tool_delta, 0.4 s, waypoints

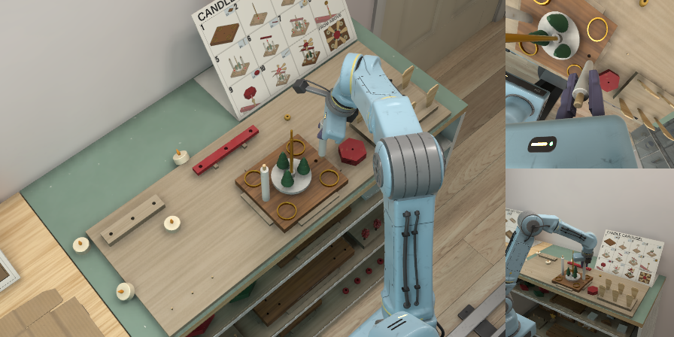R 101 1237 907, -35 94 5, 13 -1 99, 16. Base. Camera 1400, -4 84 54, 100 5 0

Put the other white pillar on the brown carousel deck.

R498501503500500501484 B500499500
